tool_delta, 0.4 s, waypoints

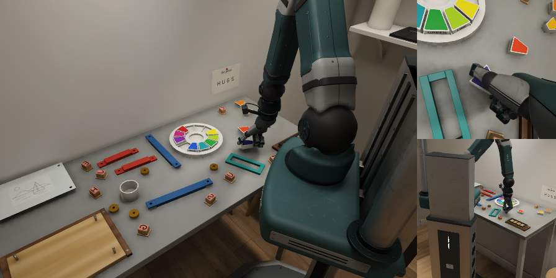R 196 650 793, 3 80 -60, -4 60 80, 0, tips 79 79 80, 23 42 61, 5 40 64. Base. Camera 672, 2 60 80, 100 -3 0

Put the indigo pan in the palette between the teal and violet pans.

R552490467501480474500t497502500i500500500m500500500 B500500500
